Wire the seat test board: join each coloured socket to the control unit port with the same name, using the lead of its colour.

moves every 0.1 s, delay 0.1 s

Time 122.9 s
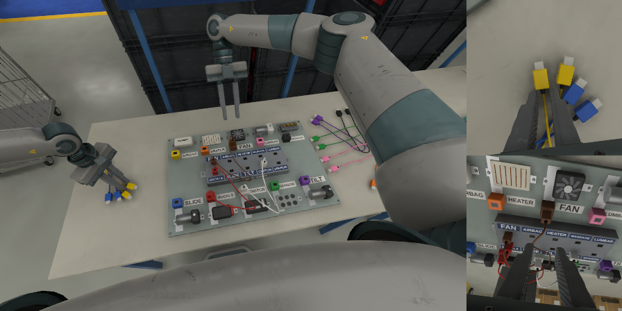C558 R500624372511583445598499519033e561553358 L401663325513599497476500403018e344553272 E489557

hold
hold
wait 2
L501491499
L501484500
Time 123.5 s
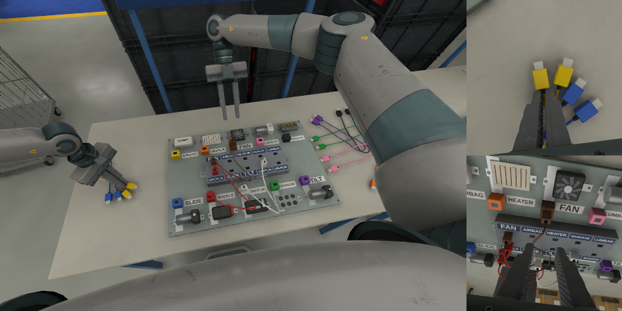C558 R500624372511583445598499519033e561553358 L401663325513599497476500403005e344553272 E489557

L502479503
L503479507
L505485512
L506493516
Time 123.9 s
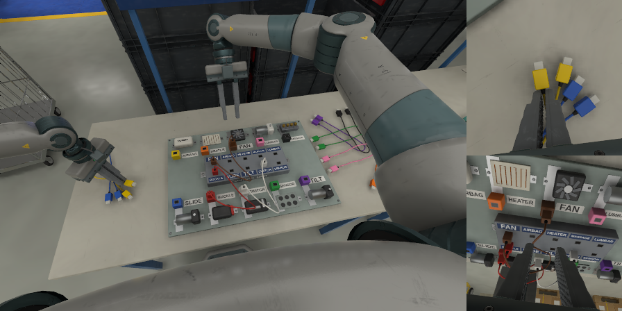C557 R500624372511583446598499519033e561553358 L401658326513599497476500403005e344551271 E489557

L505505517
L505514514
L503517509
L502516504501500500515e507507513
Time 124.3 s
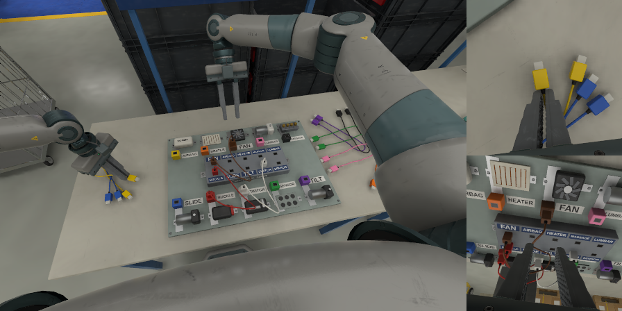C558 R500624371511583445598499519033e561553358 L402660331513599496476499403005e346551275 E489557

hold
L502505500
hold
L501500499500500500500
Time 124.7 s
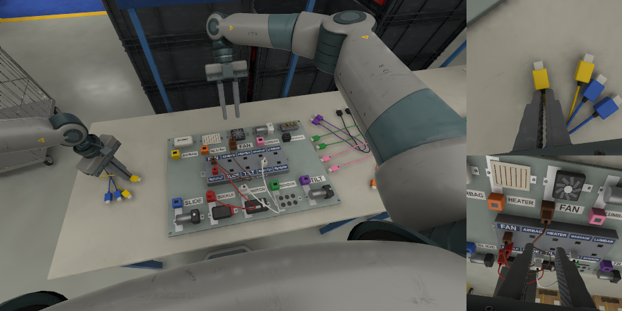C558 R500623371511583446598499519033e561553358 L402662332513599497476500403005e347552278 E489557

L501499499
L501497499
L501487499
L501477499500500499525
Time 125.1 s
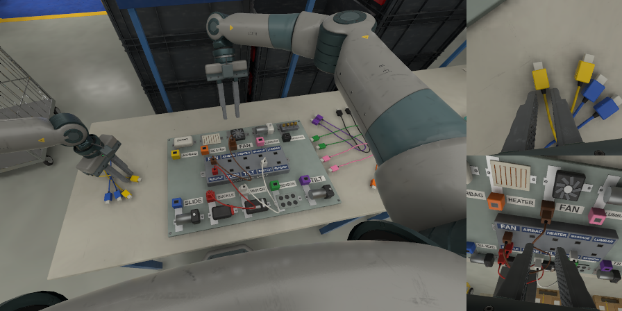C558 R500623371511583445598499519033e561553358 L402662332513599497476500403020e347552278 E489557

L503477498498500494500
L505484498497500489500
L507491498496500484500
L507494498496500482500
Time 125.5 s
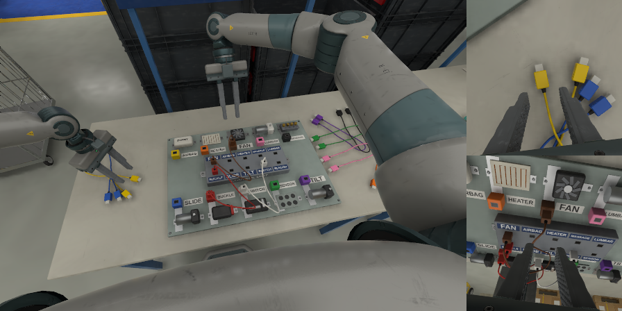C558 R500623371511583446598499519033e561553358 L403656332520598495476500403045e345550275 E489557

L507495498495500481500
L507495498495500480500
L508495498495500480500
L508495498496500480500
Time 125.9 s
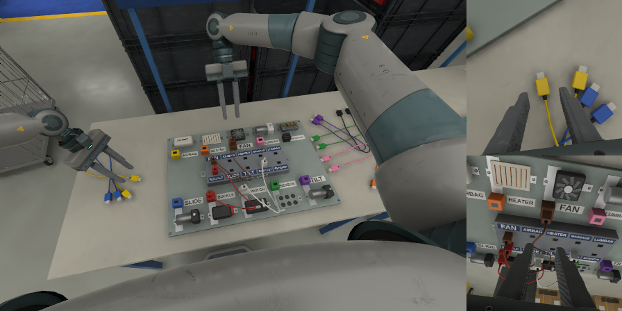C558 R500623371511583445598499519033e561553358 L405655332537592490476499403045e344554271 E489557

L508495498496500481500
L508496498496500481500
L508495498496499480500
L508495498496499480500
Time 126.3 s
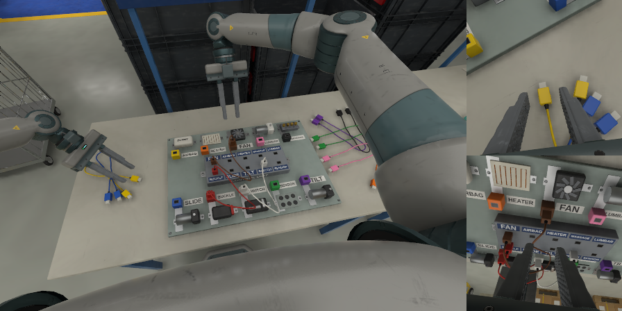C558 R500623371511583446598499519033e561553358 L407654331556582486475500403045e344559269 E489557

L508495498496500480500e506520507
L507496498496500481500
L506497498497500487500
hold
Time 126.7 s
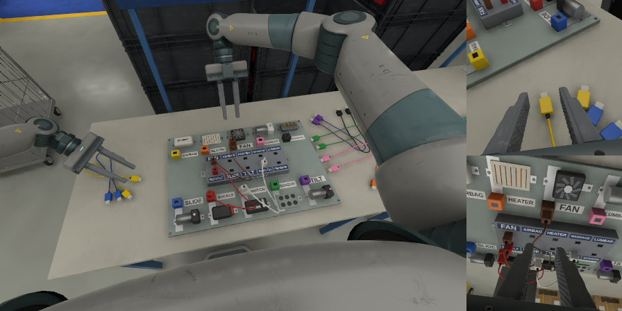C558 R500623372511583446598499519033e561553358 L409653331572567482476500403045e345566270 E489557

L502498499499500497500
hold
hold
hold
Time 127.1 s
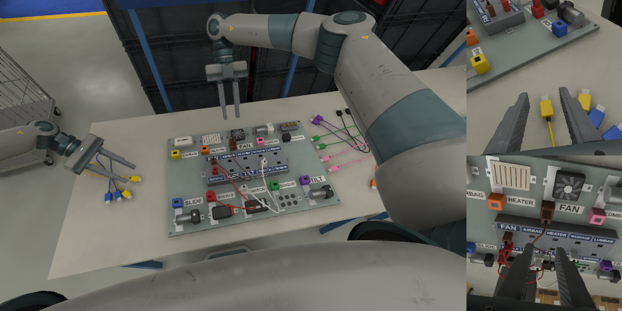C558 R500624371511583446598499519033e561553358 L410653331576562481476500403045e345568271 E489557

L501508499500497500489
L501516499500494500500
L500520499
L500519499
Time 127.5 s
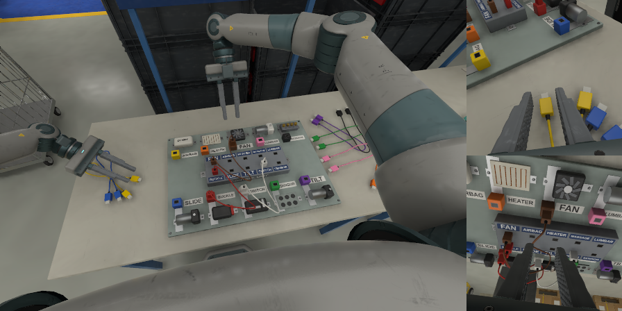C558 R500624371511583445598499519033e561553358 L410656331577561483479500402034e345569270 E489557

L501514500
L502509499500499501500
L502504500
hold
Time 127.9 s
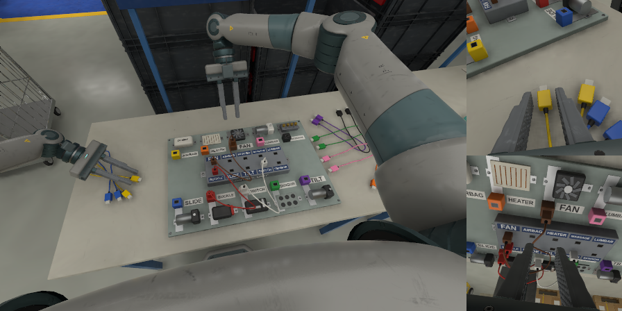C558 R500624371511583445598499519033e561553358 L410661331577562485481500402034e346572270 E489557

L501500499
L501499499500500500466
hold
L501499499
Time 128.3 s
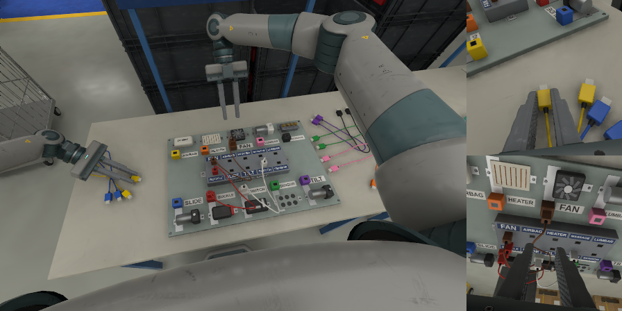C558 R500624371511583446598499519033e561553358 L410661331577562485481500402019e346572270 E489557

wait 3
L496489501501497501500
L491477503501494502500
L482459507501490504500
L475445510501486505500e484466473
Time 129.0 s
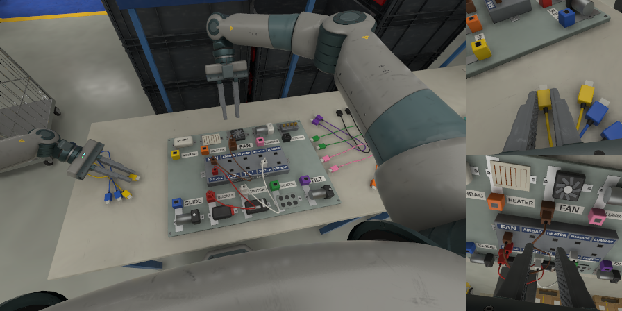C558 R500624371511583445598499519033e561553358 L408658331577563488485500401019e345570268 E489557

L471437512500484506500
L469433512500483506500
L469432512499483506500
L469432512499482506500
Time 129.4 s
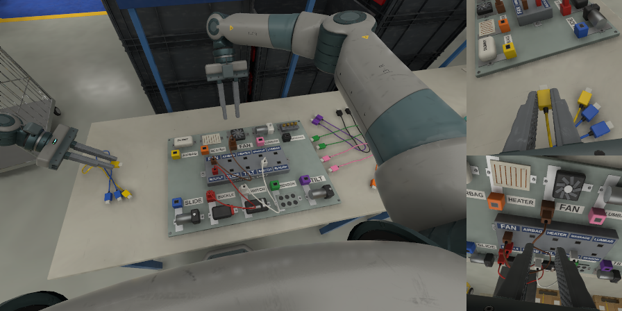C557 R500623371511583445598499519033e561553358 L400641335574567500500500400019e340559258 E489557

L472432512499482506500
Re496501500 L477432511499482506500e494475474
L485431509499482506500e496477477
L492431508499483506500e498477482
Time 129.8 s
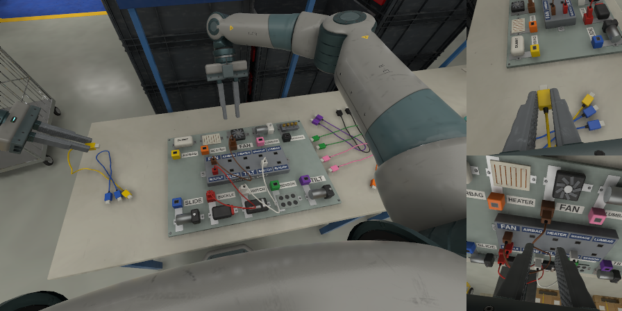C557 R500623372511583445598499519033e561553358 L390617340567573515522500402019e337551247 E489557

Re495497500 L497432507498483506500
L498432507498483506500e500480491
L498431507498482505500
L498432506497482505500
